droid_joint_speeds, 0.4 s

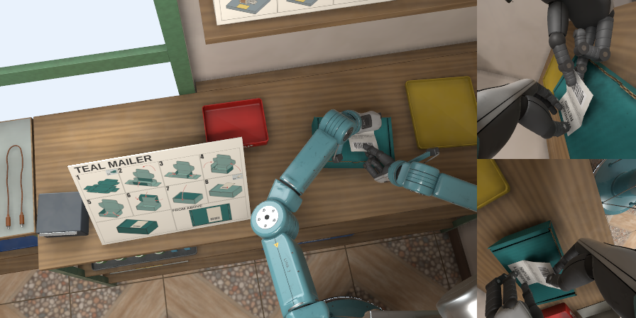R joints 76 12 -72 93 48 -72 -129, 592 60 895, 81 49 -32, -37 0 -93, 0, tips 16 38 125, 17 49 125, 6 45 66. L joints 78 20 -60 67 74 -55 -52, 680 69 882, 41 2 -91, -17 98 -5, 26, tips 15 -26 125, 21 -67 125, 4 -68 125. Torso joints 230. Base. Camera 145 400 2196, 31 1 -95, 1 -100 0

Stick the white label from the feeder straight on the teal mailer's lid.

[0.02, 0.00, 0.01, 0.03, 0.02, -0.04, 0.02, 1.00, 0.000, -0.019, 0.002, -0.001, 0.012, 0.004, 0.000, 0.000, 0.000, 0.00, 0.00, 0.00, 0.01, 0.00, 0.00, 0.01, 0.71, 0.000, 0.000, 0.000, 0.001, -0.003, 0.001, 0.000, 0.000, 0.000, -0.001, 0.000, 0.000, 0.000]
